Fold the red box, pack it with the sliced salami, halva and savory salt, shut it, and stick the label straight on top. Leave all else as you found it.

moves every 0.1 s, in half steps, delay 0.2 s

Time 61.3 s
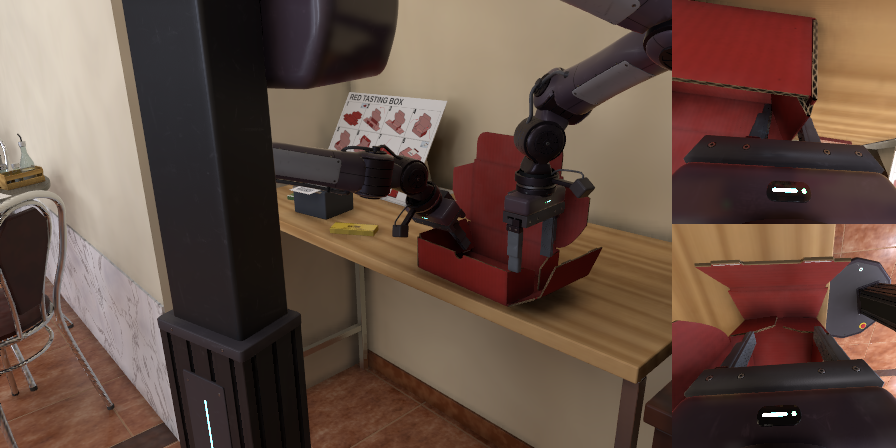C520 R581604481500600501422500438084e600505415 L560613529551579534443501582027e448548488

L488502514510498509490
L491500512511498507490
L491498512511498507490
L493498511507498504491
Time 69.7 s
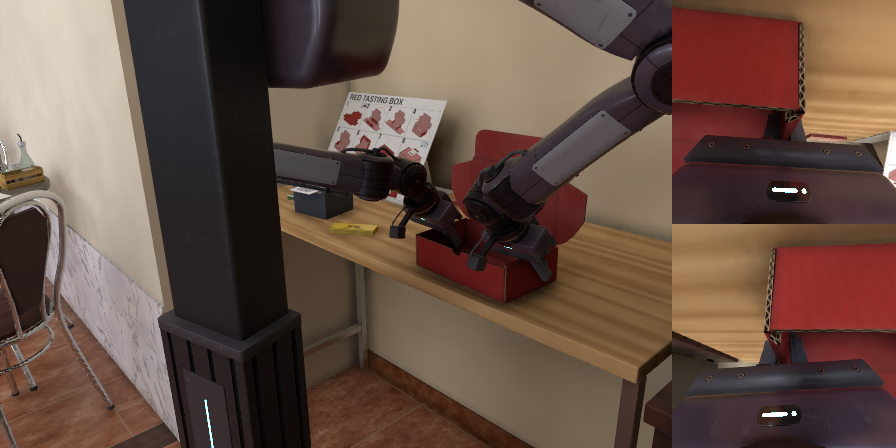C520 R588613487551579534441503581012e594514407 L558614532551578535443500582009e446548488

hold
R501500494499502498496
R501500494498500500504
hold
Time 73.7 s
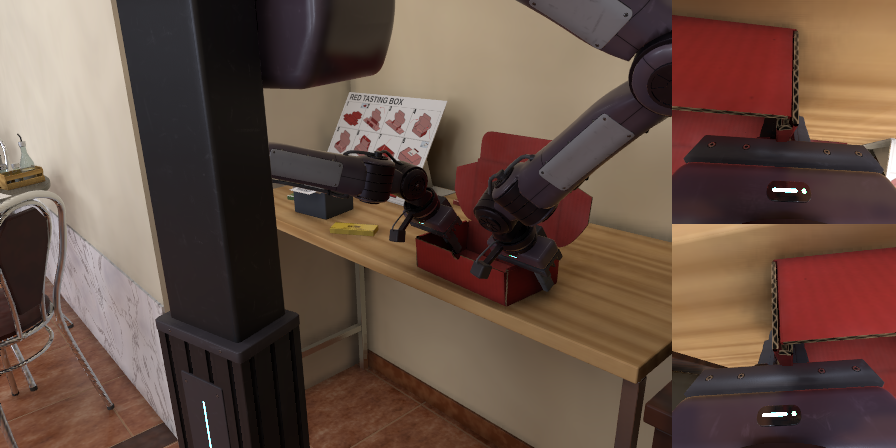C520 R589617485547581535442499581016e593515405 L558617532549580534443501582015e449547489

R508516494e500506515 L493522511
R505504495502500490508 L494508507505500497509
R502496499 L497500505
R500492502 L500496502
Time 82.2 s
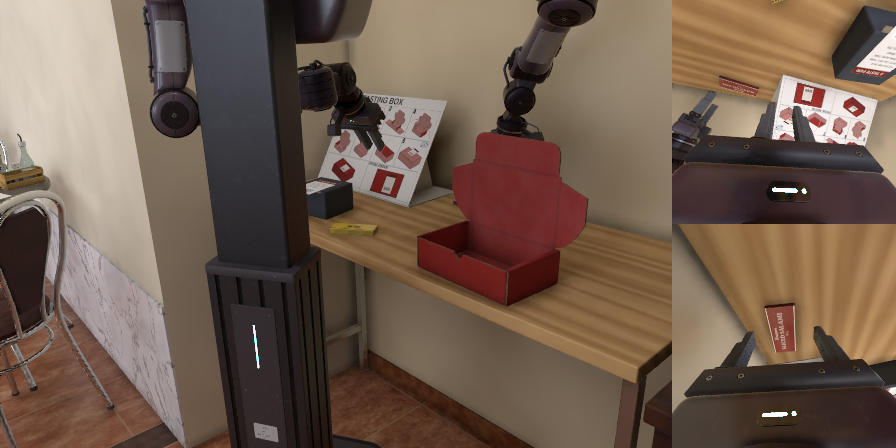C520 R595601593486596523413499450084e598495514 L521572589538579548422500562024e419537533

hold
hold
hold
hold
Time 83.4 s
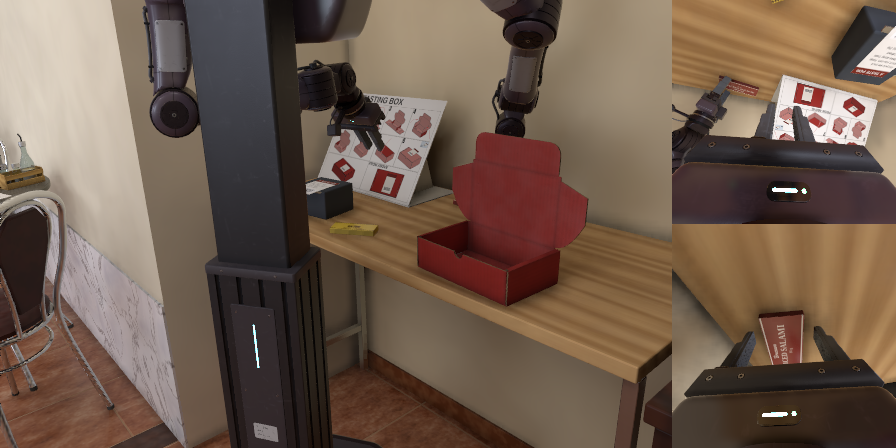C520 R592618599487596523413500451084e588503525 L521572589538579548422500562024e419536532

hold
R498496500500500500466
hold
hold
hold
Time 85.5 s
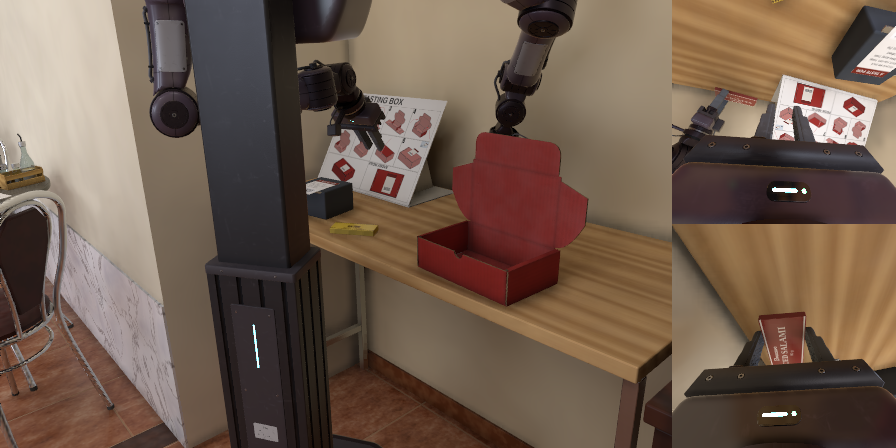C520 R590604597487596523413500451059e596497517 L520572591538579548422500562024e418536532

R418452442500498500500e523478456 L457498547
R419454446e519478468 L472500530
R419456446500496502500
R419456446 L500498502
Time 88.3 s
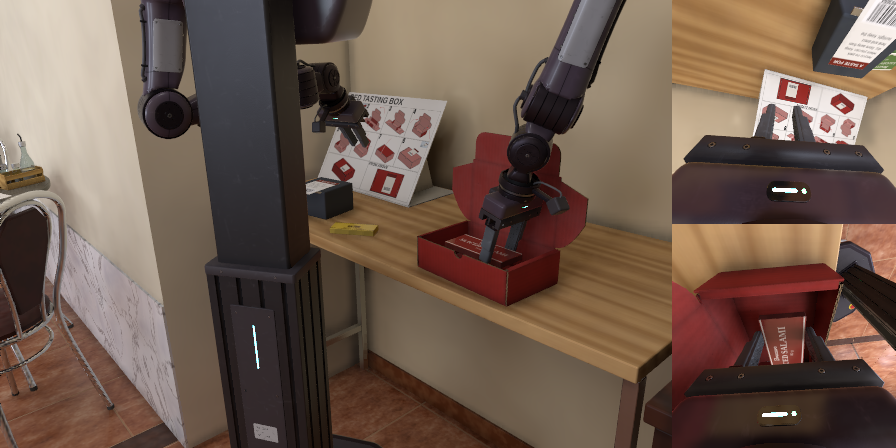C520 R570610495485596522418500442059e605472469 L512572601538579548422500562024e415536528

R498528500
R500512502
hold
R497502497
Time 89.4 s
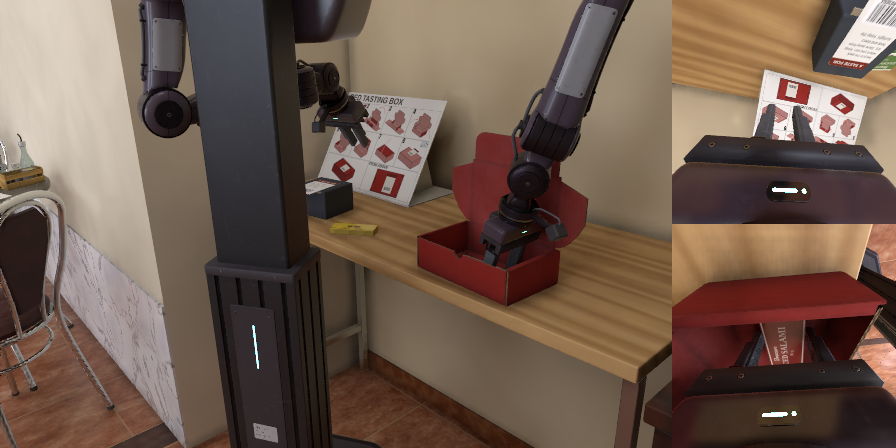C520 R571618496485596522418501442059e604479472 L512572600538579548422500562024e415536528

hold
R497502497500498500513
hold
hold
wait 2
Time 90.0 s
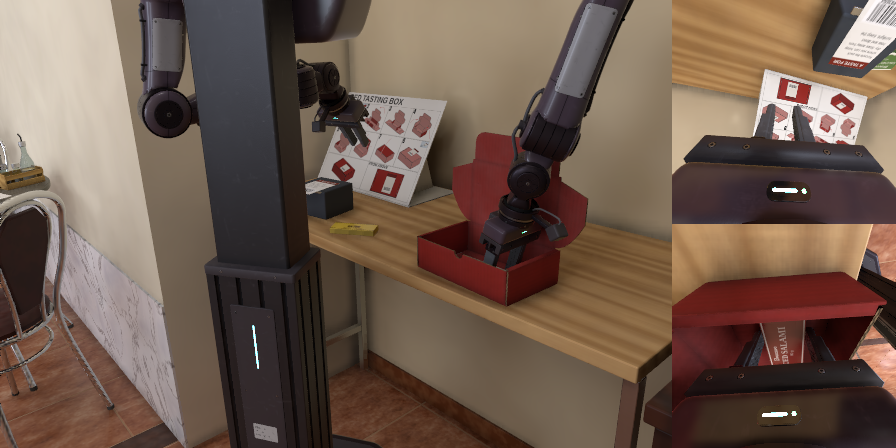C520 R571618496485596522419500442069e604479472 L512572601538579548422500562024e415536528

hold
R497478497
R495440495
R493416494
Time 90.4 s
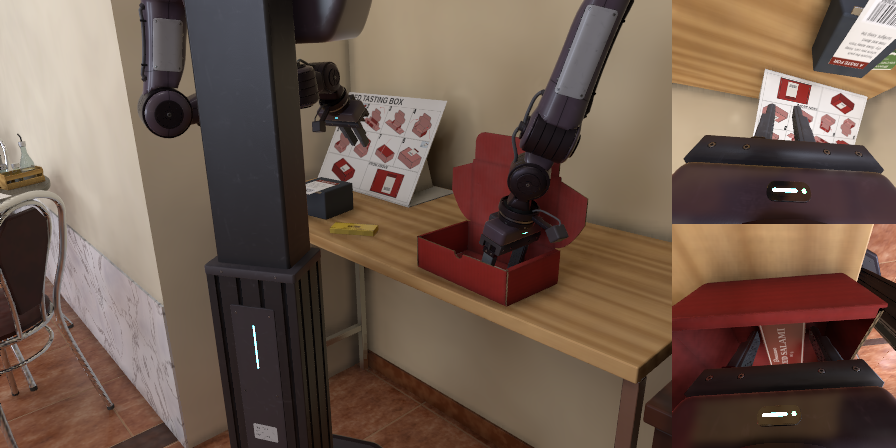C520 R571616495485596522419500442072e604478472 L512571601538579548422500562024e415536528

R491410496
R490430498
R494466499
hold
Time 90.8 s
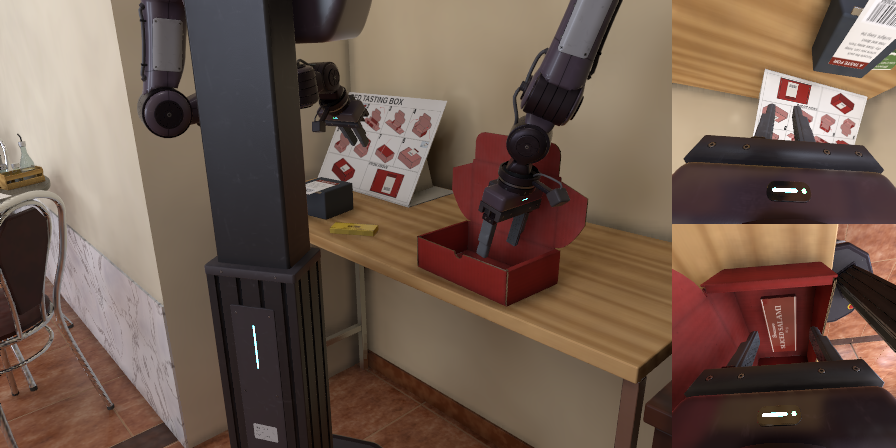C520 R570599495485597522419501442072e604461467 L512571600538579548422500562024e415536528

hold
hold
hold
hold
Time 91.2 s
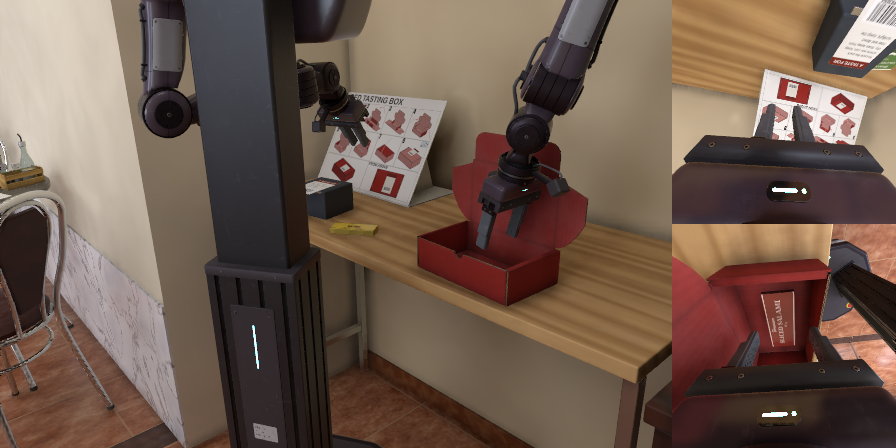C520 R570598495485596522419500442072e604460467 L512571601538579548422500562024e415536528

R497498497
hold
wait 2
B499500498
B498501491
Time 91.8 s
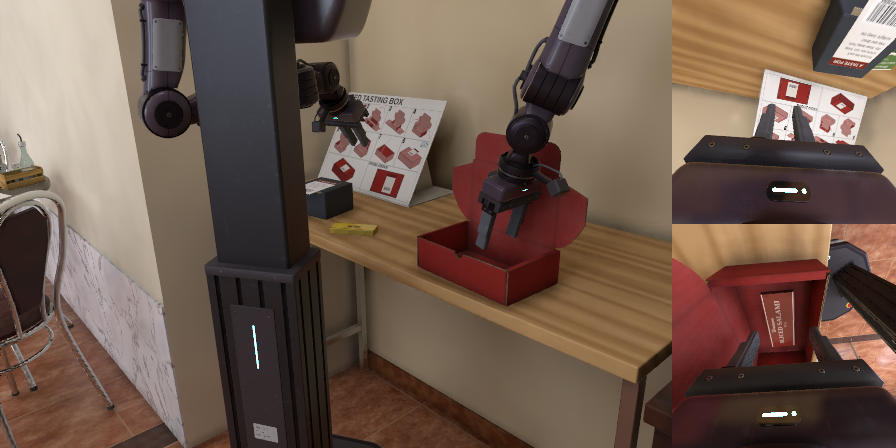C520 R569598494485596522419500442072e604460467 L512571601538579548422500562024e415536528

R497498497 B495503481
B493505471
B490507461
B488508452
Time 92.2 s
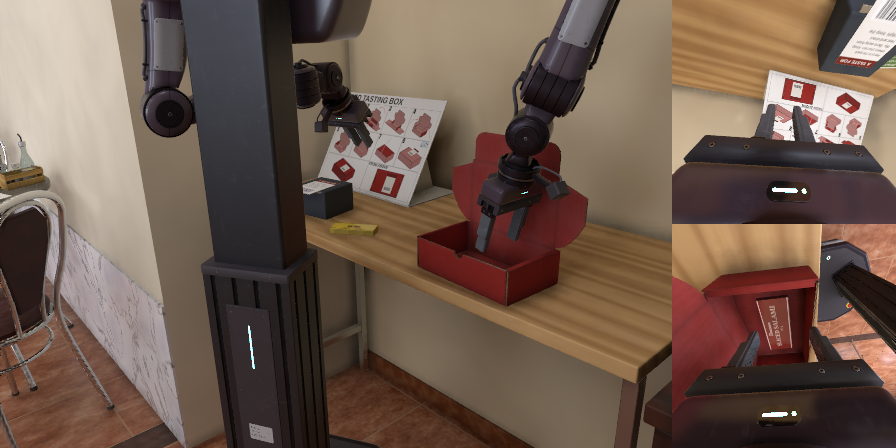C520 R568598488486596522416500446072e601460458 L516572597541579546425500566024e415536530

B487510445
B485511438
B484512432
B483512428
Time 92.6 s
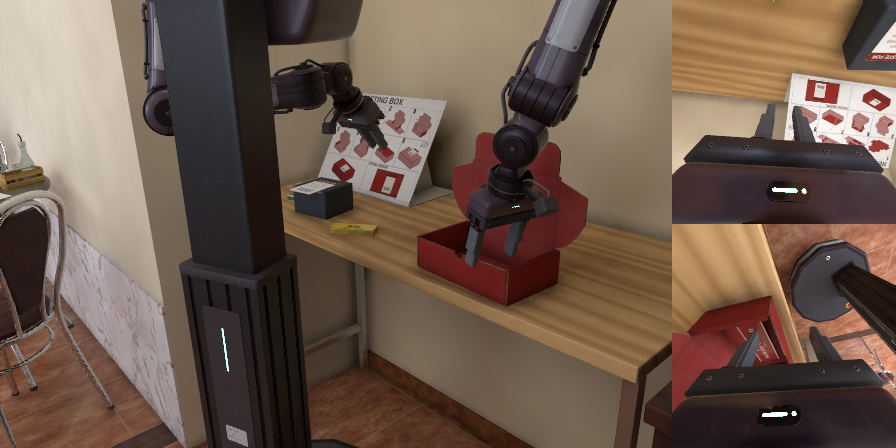C520 R559598469490596524408500461072e587460434 L526571585548579539437500578024e415536535

B482513424
B481514422
B481514421
B481514421
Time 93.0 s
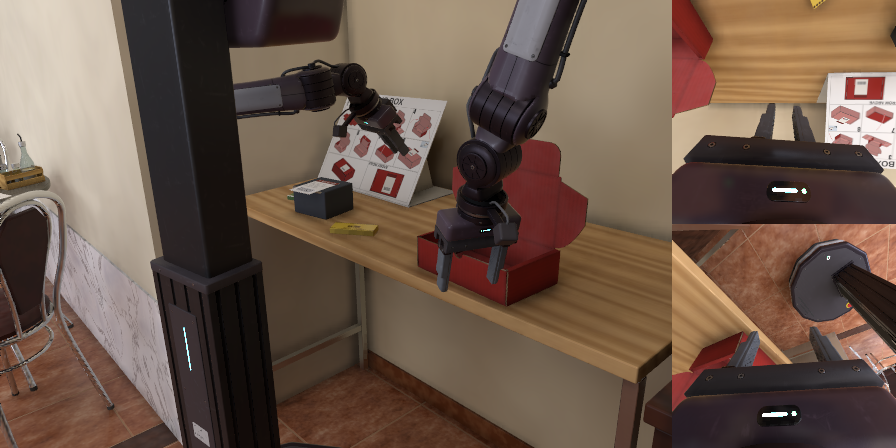C520 R542598445496596526401500483072e561460405 L537571566555579527457500590024e418536543

B482513423
B482513426
B483512431
B485511437
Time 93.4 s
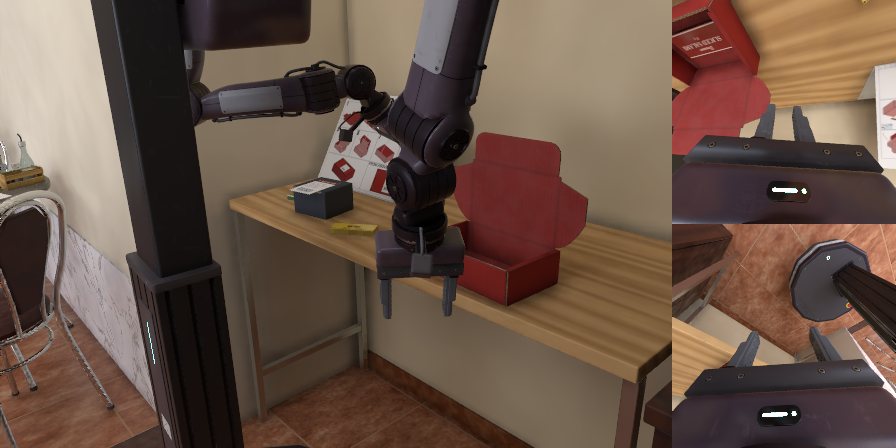C520 R519598426502596526400500507072e529460382 L543571544560579513479500598024e422536550

B487510443
B488509450
B490507459
B492505469
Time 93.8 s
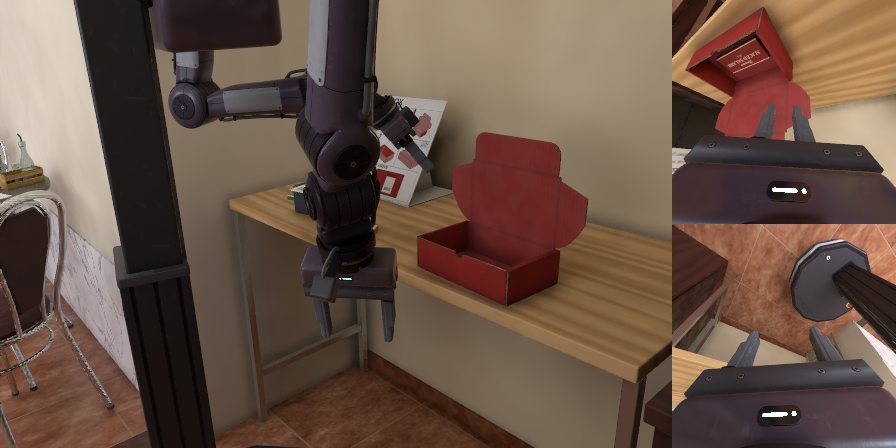C520 R500598415507596526403500525072e501460370 L544571527562579502497500600024e426536554

B495503478
B497502488
hold
hold
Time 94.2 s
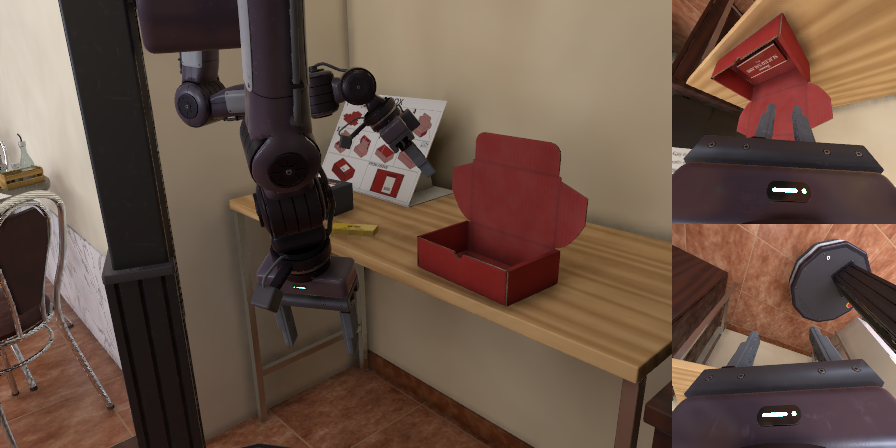C520 R491598411509596525405501532072e489460367 L543571520562579497504500600024e428536556

hold
hold
hold
hold
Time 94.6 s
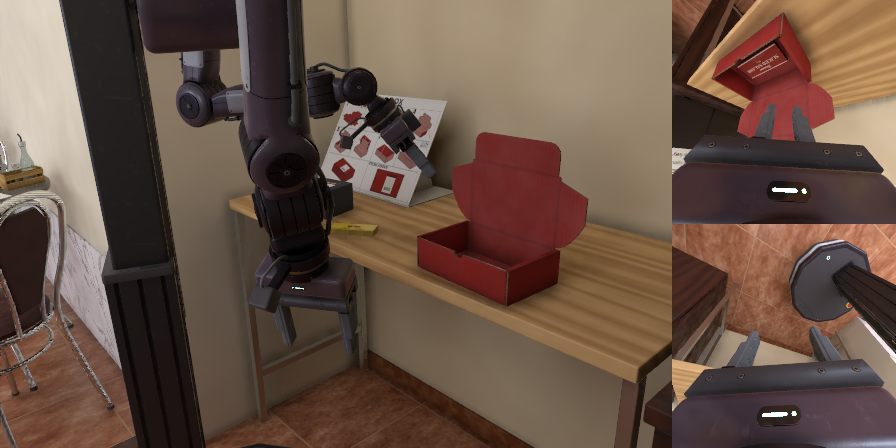C520 R492598412509596525405500531072e489460367 L544572520562579497504500600024e428536556

hold
hold
L475516533500504506500
L451534562503510513507
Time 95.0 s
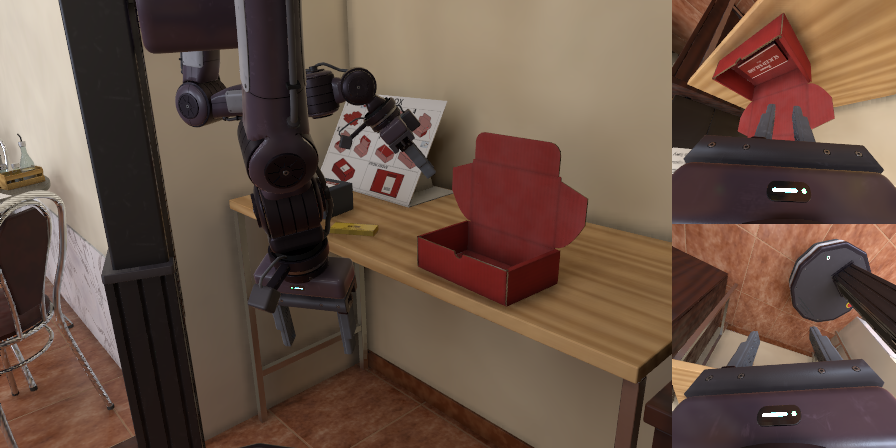C520 R491598411509596525405500531072e489460367 L544571520562579497504500600024e428536556

L440540574502512515500
L442538574502512517520
L444540573504512517500
L444540573504512516533
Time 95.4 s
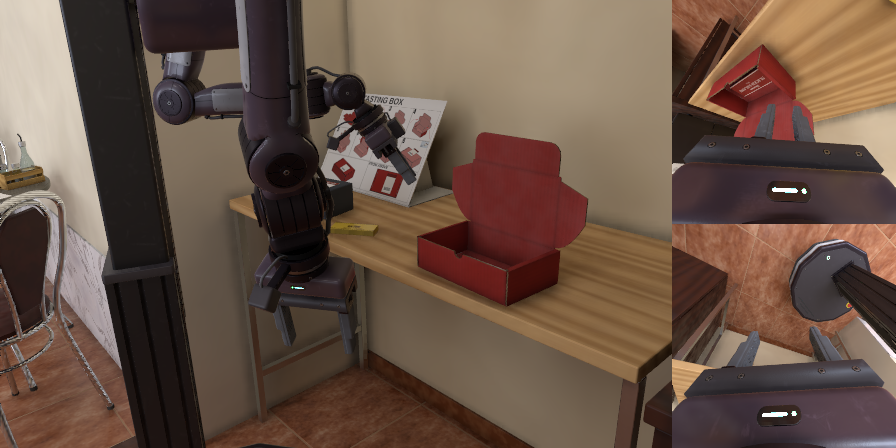C520 R491598412509596525405500531072e489460367 L532580535552585494512499599024e414533551

L444540573502512517500
L443540572502512517534
L443540572504512517500
L443540572504512517500
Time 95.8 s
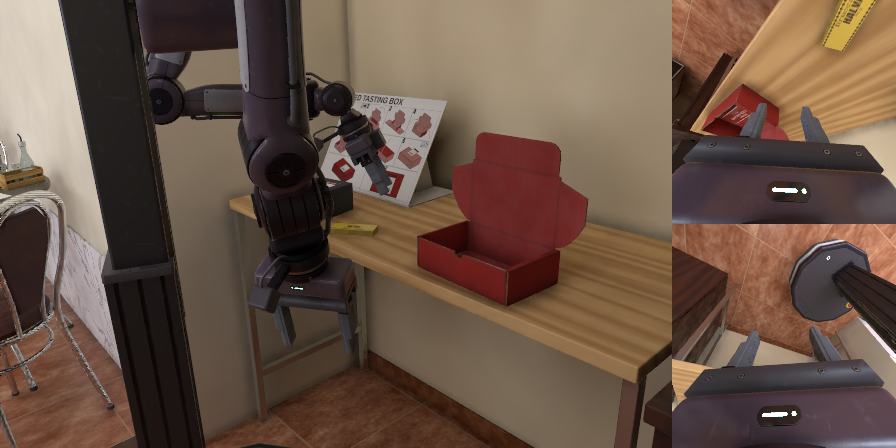C520 R491598411509596525405500531072e489460367 L521588551540591492522499598064e411531539

L444540573502512515500e530506472
L444540573502510515500
L443540572503508513500
L448536567
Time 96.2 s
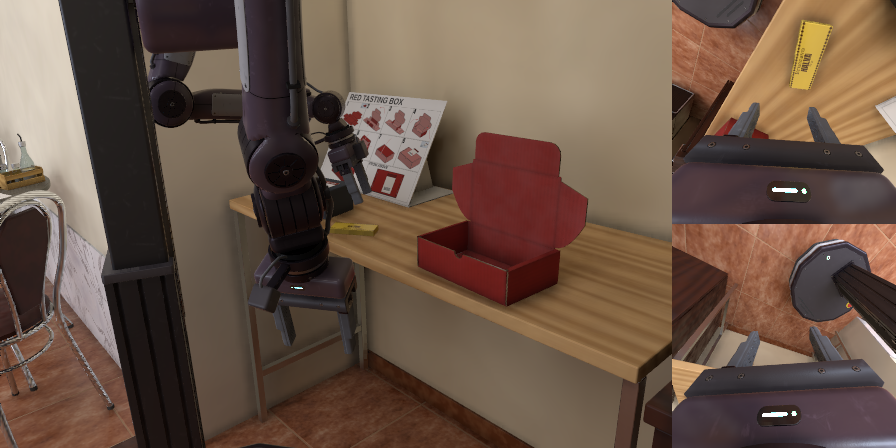C520 R491598412509596525405500531072e489460367 L508598567528596491530500595069e416532534

L466522543501502502500
L488506515500500502500
hold
hold
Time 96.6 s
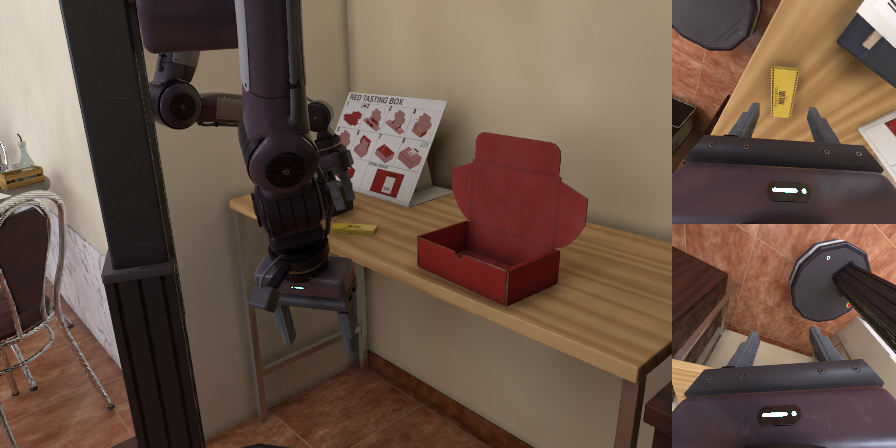C520 R491598412509596525405500531072e489460367 L501603576525596491532500595069e418533536

hold
hold
L495500503
hold
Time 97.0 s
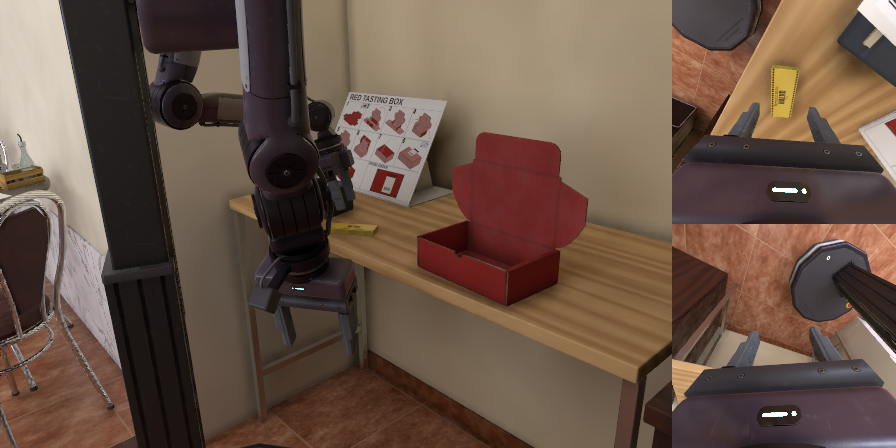C520 R491598411509596525405500531072e489460367 L502603576525597491532500595069e418533536

hold
L498500501
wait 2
L504524499
L512548495
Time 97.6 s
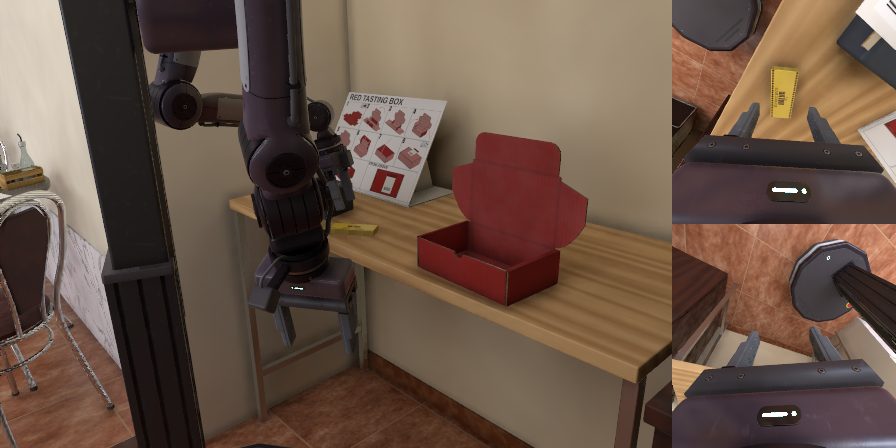C520 R491598411509596525405500531072e489460367 L501603576524597491532500595069e418533536

L514558495
L513554497
L509542496
L505528497
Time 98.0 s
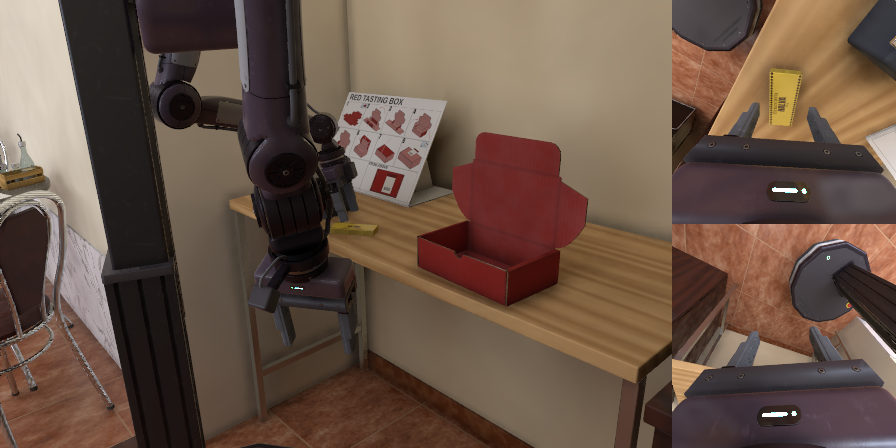C520 R491598412509596525405500531072e489460367 L504613575524597491532501595069e417534543

L502514499
hold
hold
L498500501500500500466
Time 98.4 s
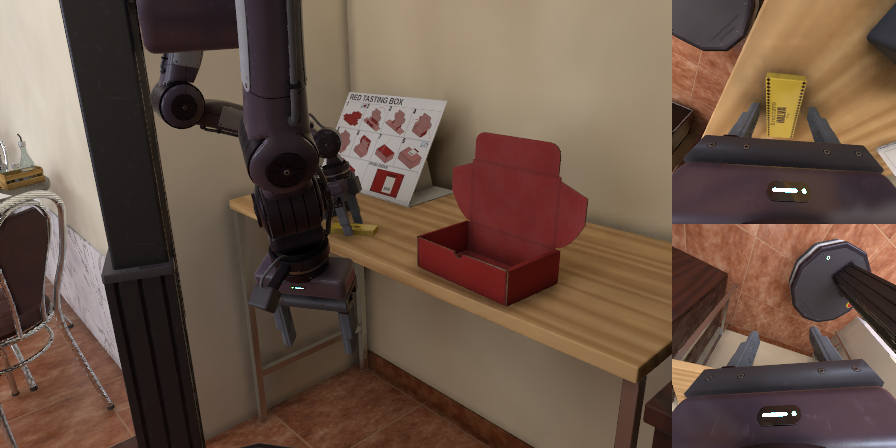C520 R491598411509596525405500531072e489460367 L506619574524597491532500595069e418534545

hold
hold
hold
hold
hold
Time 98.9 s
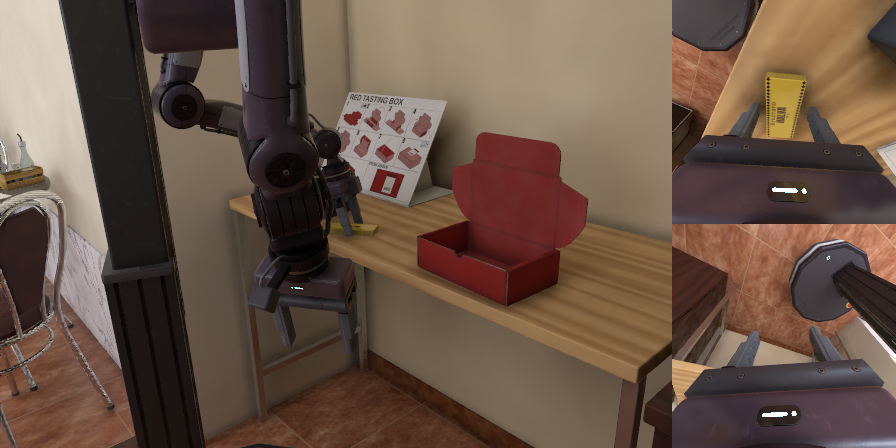C520 R491598411509596525405500531072e489460367 L506619574524597492532500595058e418534545

hold
hold
L498494501
L498474501
L498454500
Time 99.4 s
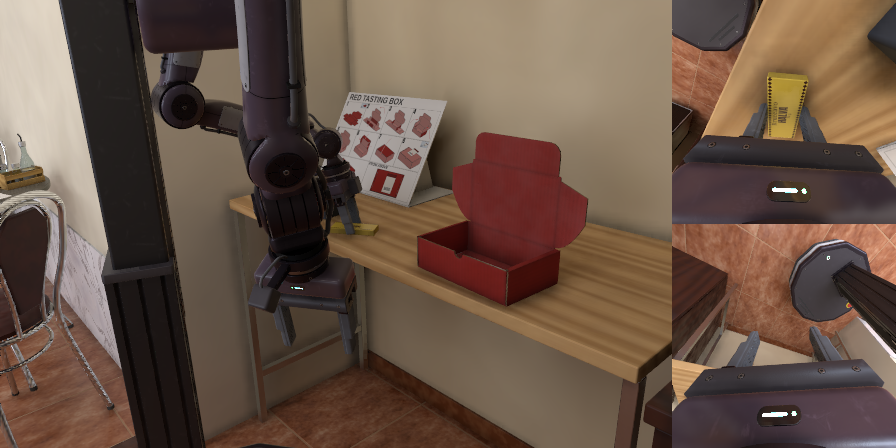C520 R491598411509596525405500531072e489460367 L506619574524597491532500595044e418534545

L498444500
L498446501
L497468503
L500490502
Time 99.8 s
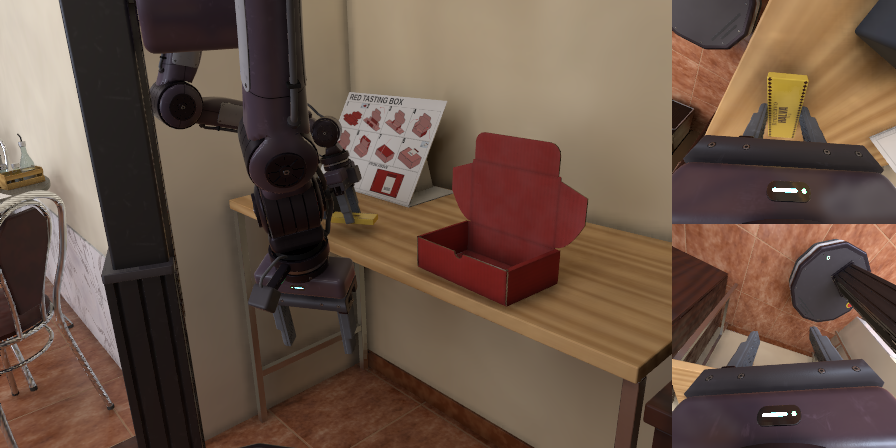C520 R491598411509596525405500531072e489460367 L506609574525597492532500595044e417534540

hold
hold
hold
L498498501e493498513
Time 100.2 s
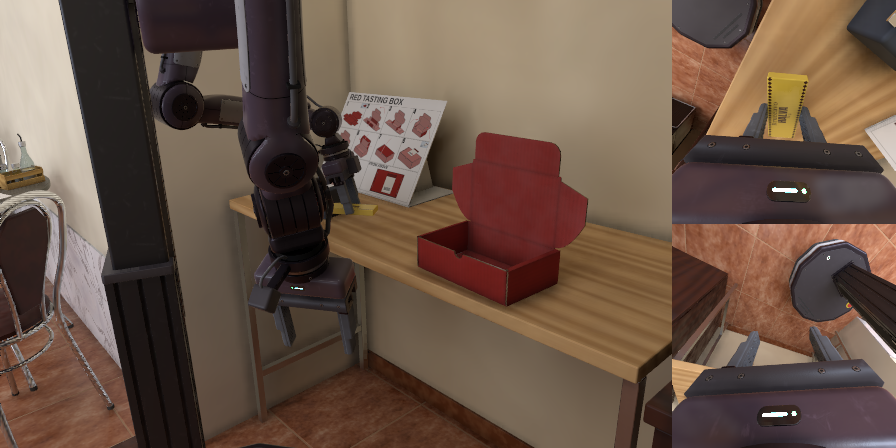C520 R491598412509596525405500531072e489460367 L506606574524597491532500595044e418534540

Le485498533
Le484498546
Le484498547
L513494483500504500500e496500534
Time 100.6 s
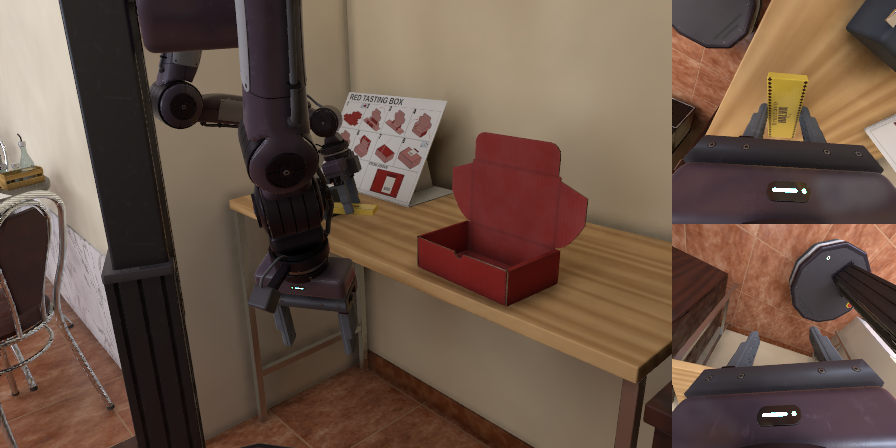C520 R491598411509596525405500531072e489460367 L506606574524597492532500595044e416533546

L538482448500510500500e516504510
L558474426500516500500
L564474419500520500500
L562476417499522498500
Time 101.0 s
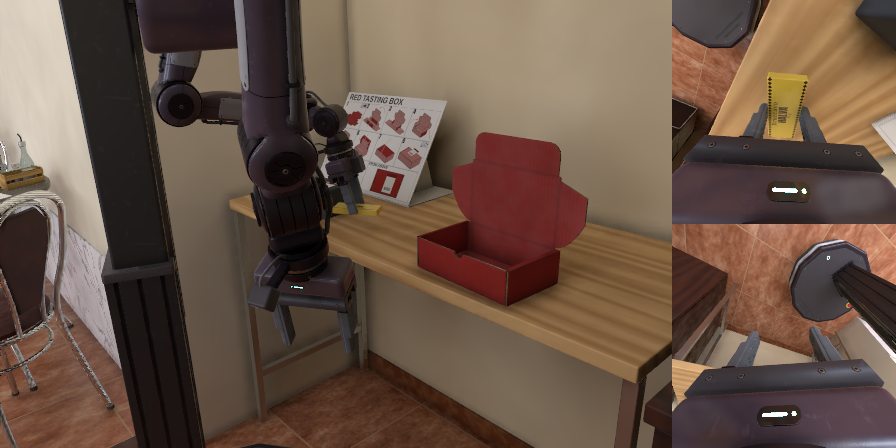C520 R491598412509596525405500531072e489460367 L511604567524597491537500593044e419534550

L560478418499524498500
L558482420498524500500
L560482418500524500500
L562482417500524500500
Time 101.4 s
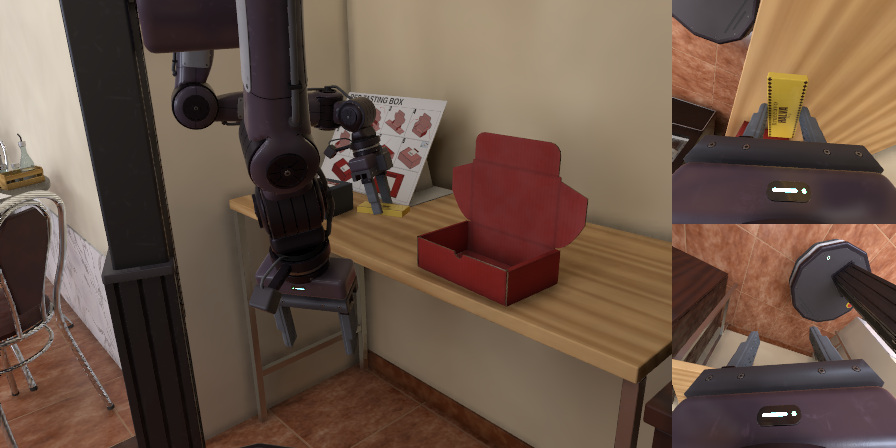C520 R491598411509596525405500531072e489460367 L525599549522597487552500585044e430536549

L564484419498524500500
L565488422498524500500
L565492422500524498500
L565498422500524498500
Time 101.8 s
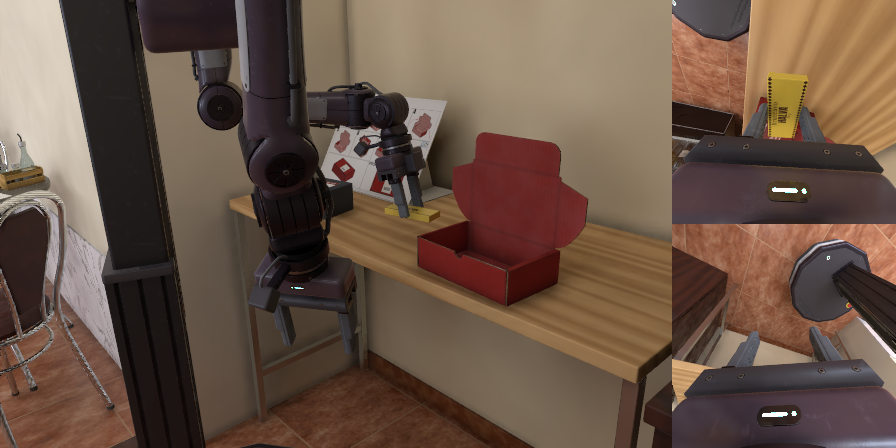C520 R491598411509596525405500531072e489460367 L540596530519597482567501574044e446536548

L565506422498524500500
L567510424498520500500
L565510424499514498500
L552522441500508498500e584460494
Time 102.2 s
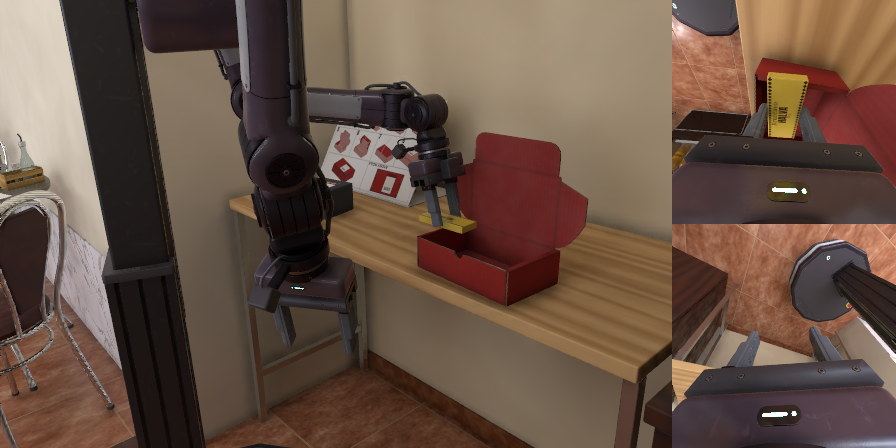C520 R491598411509596525405500531072e489460367 L555597512515597479580501561044e465532546

L525542475e559470505
L507556504
L500560508
L500548506
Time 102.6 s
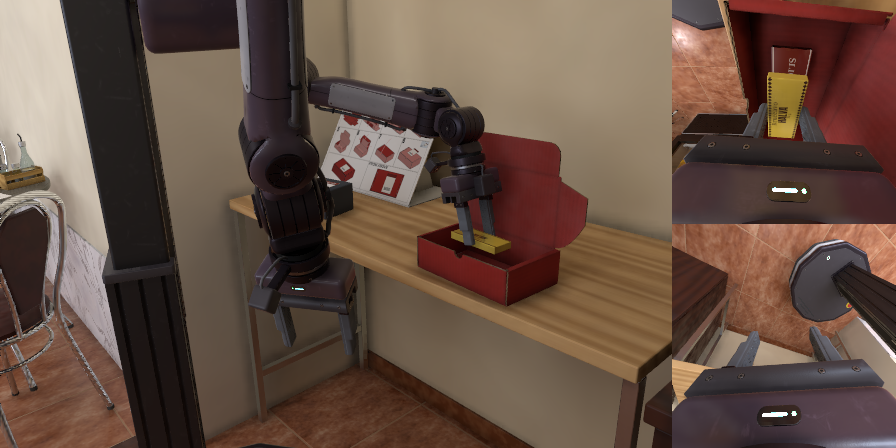C520 R492598411509596525405500531072e489460367 L564605503514597479583500556044e478525545

L500534502
L498520500
hold
hold
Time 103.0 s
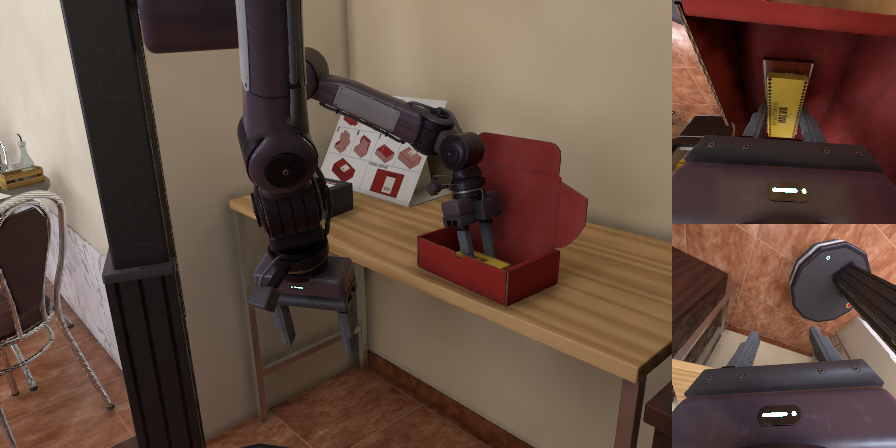C520 R491598411509596525405500531072e489460367 L565615503514597479583500556044e482523543

hold
L496500501500500500513
hold
hold
hold
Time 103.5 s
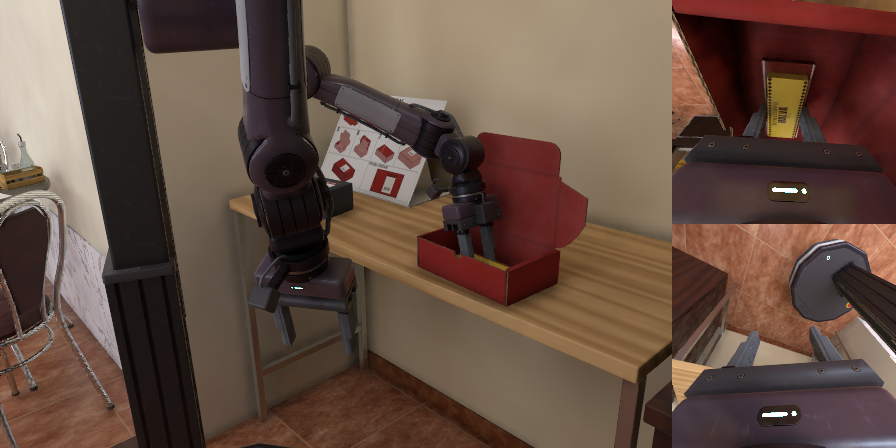C520 R491598412509596525405500531072e489460367 L565615503515597479583500556044e482522543

hold
L498498501
L496480501
L494448499
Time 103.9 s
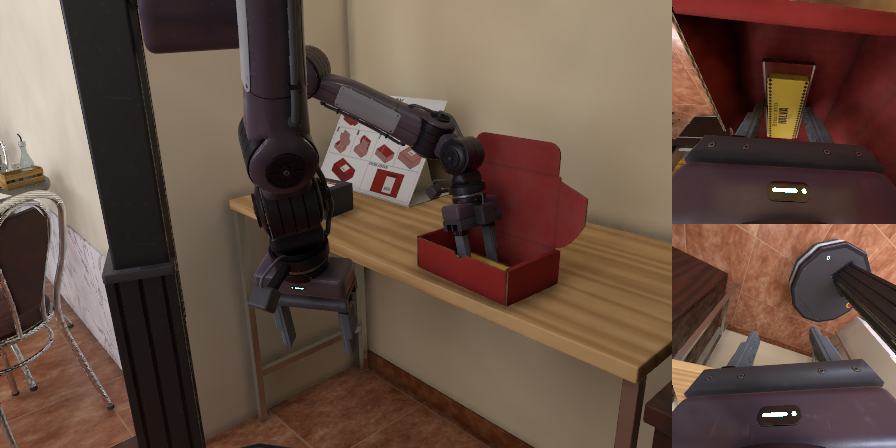C520 R491598411509596525405500531072e489460367 L565615503515597479583500556057e482523543

L492428498
L490422498
L477436517500498500500
L454464550500494500500
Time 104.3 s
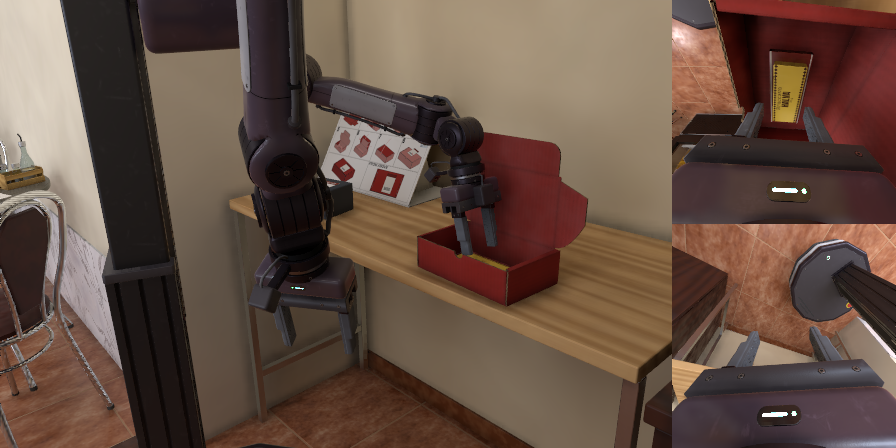C520 R491598412509596525405500531072e489460367 L564602502515597479583500556057e476527545

L436484574498492501500
L431488584498492501500
L433490584500492500500
L435492585502492500500
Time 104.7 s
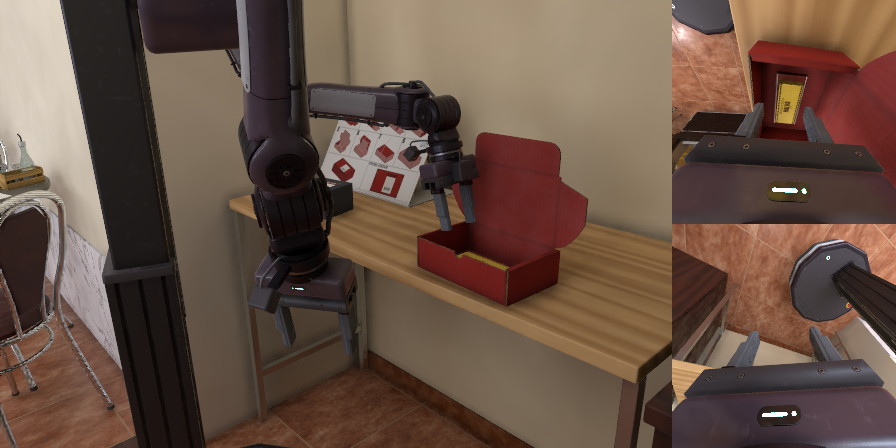C520 R491598412509596525405500531072e489460367 L552596516516596479580500560057e461533550

L439492586500492502503
L443494587500492502500
L442496589500492500505
L442496589500492500500
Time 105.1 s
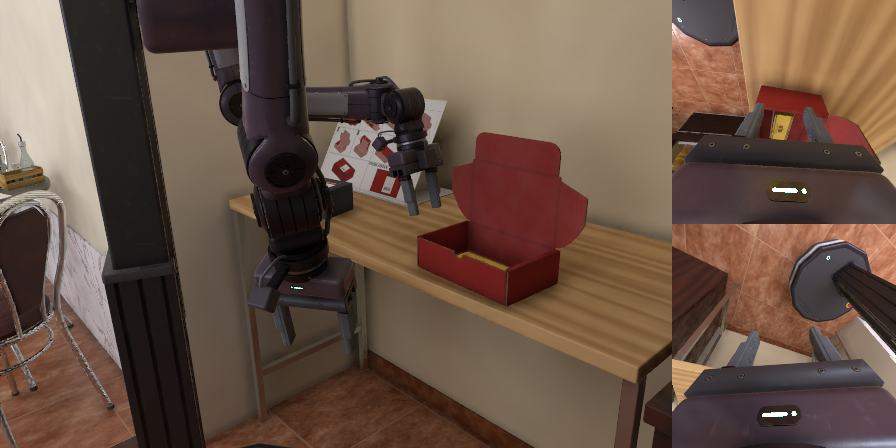C520 R491598411509596525405500531072e489460367 L539594535517597480576500565057e448536551

L442494589500494502507e475502477
L442494589500494502500e488500451
L456498567500494500500e495500462
L478500530e497502512
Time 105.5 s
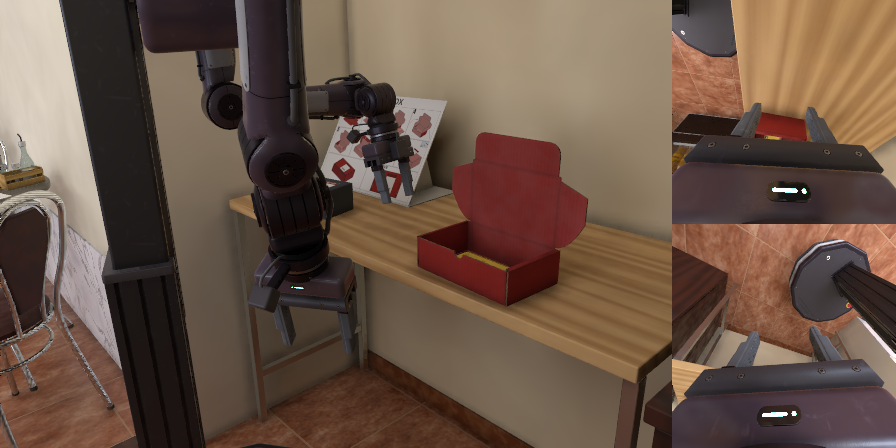C520 R491598412509596525405500531072e489460367 L527593554518596481572500569064e441537545

Le497500553
Le495498569
Le492494572
L498498501e493488577
